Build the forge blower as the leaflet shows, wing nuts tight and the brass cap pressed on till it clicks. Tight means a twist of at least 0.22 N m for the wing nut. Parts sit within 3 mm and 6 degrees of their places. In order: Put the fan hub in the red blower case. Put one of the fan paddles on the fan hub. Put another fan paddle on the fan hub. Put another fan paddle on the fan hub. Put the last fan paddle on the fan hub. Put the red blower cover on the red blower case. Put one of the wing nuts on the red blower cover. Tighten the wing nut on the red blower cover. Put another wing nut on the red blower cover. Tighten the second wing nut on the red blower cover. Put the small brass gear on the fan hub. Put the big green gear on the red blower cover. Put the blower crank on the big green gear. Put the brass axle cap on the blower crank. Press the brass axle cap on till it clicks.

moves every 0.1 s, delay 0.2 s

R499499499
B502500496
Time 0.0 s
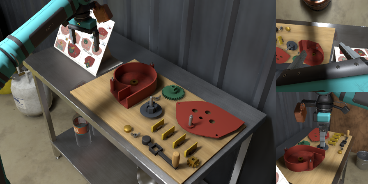C538 R446665535500600500413500550110

B507501485
B515502469
B523503453
B530504440
B534504430
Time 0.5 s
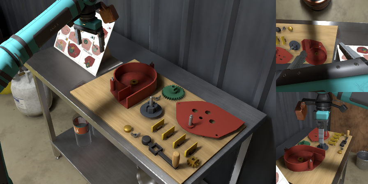C538 R457665533500600500417500556110

B537504424
B537503422
B537503424
B534503429
B530503439
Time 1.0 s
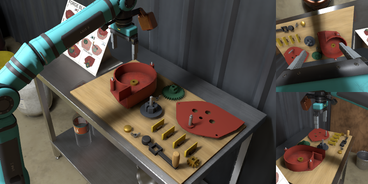C538 R495665519500600500434500575110

B523503451
B516502466
B508501482
hold
hold
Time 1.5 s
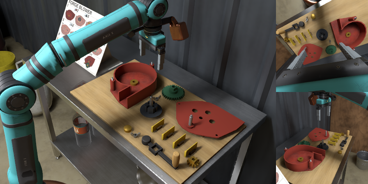C538 R516665505500600500447500585110

hold
hold
hold
hold
R499502503500490500460
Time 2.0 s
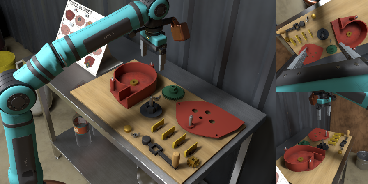C538 R515665505500600500447500585110

R500507506500482500460
R500519506500482500460
R500530503500490500479
R499543500
R499551500
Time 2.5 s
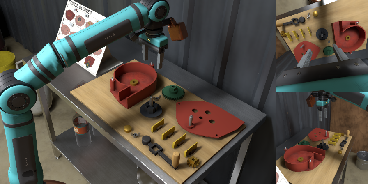C538 R516671507500600500432500574068

R499557500
R499558500
R499556499
R499553499
R499545499
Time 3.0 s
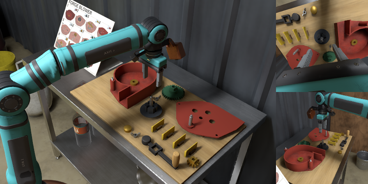C538 R516695507499600500432500573068

R499536500
R499524500
R499515500
R499507500
R499503499
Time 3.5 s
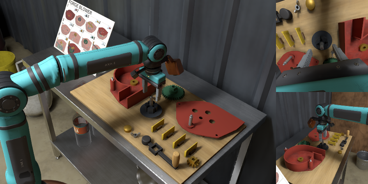C538 R516711507500600500432500573068

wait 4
R499499500
hold
R498498500
hold
hold
hold
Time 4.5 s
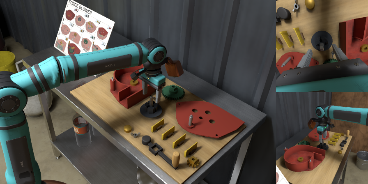C538 R516712507500600500432500573068

hold
R499510499
R500521499500501499500
R500531499
R500531499
R499527499
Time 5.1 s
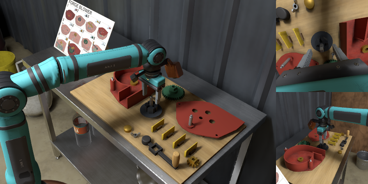C538 R516716507500600500433500574068

R499520500
R499511500
hold
hold
hold
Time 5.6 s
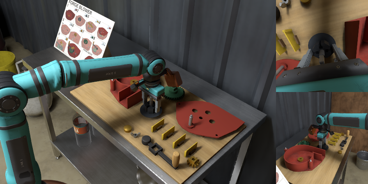C538 R516726507500600500433500574068

R499499499500500500460
R499499499500500500460
R499499500500500500460
R499499500500500500490
R499499500500500500490
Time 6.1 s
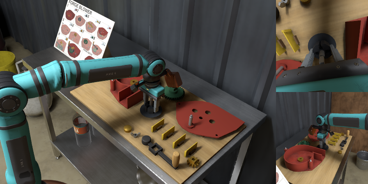C538 R516726507500600500433500574052

R499499500500500500490
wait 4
R499490500
R499480500
R497463505
R494453512
R488453530
R482464547
R477478560
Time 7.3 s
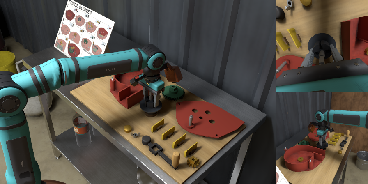C538 R515715510500600500433500574052

R475488564
R475496564
R475502563
R476511562
R477517558
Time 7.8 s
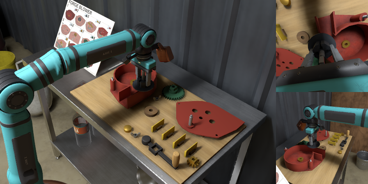C538 R505708535500600499433501574052

R481521548
R486521536
R492517520501500500500
R496511508
R499505500
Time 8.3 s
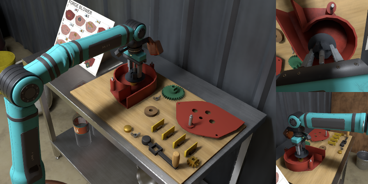C538 R497717558500600499433501574052

R500501498
hold
hold
hold
R499497499
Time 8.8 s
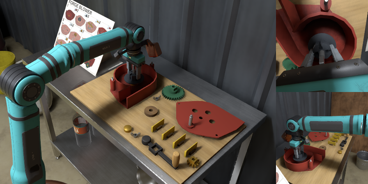C538 R496720559500600500433500574052

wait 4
R500496498
R501496497
hold
hold
R499497499
hold
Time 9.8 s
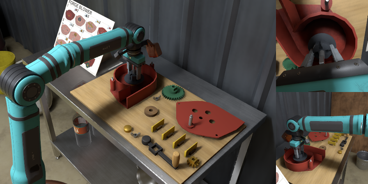C538 R497720558500600500433500574052

hold
R499498499
R499501499
R499503499
R499503499
R499503499
R499503499
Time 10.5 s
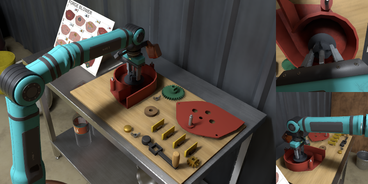C538 R496722559500600500433500574052

R499504499
R500504499
hold
hold
hold
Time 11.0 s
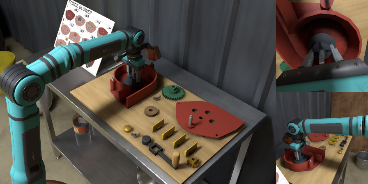C538 R496725559500600500433500574052

hold
R499499499500500500512
hold
hold
hold
hold
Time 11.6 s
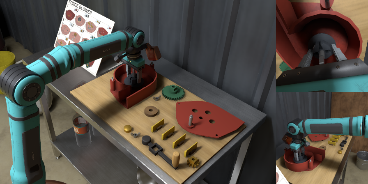C538 R496725559500600500433500574064

hold
R500489498
R500478498
R499461499
R500452497500500500497
R504450487
R510459473
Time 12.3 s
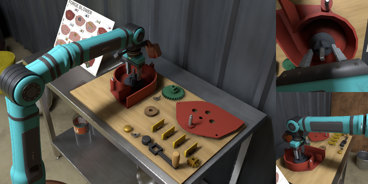C538 R496717558500600500433500574064

R516478457500500500494
R520496445500500500488
R523507438
R524511437500500500494
R524511437
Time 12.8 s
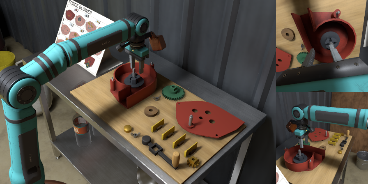C538 R502705543500600500433500574049

R524512437500500500494
R524512437
R524511437499500499494
R524511437
R524511438499499499495
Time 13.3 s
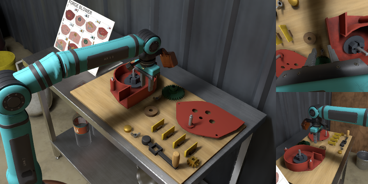C538 R513711516500600501433499574031

R524512438
R524512438500500500494
R523511438
R522511440499500500497
R519511449
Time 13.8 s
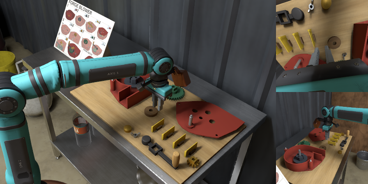C538 R524716489500600501432499574020

R515510460
R509510476
R504508489
R500506498
R499504501
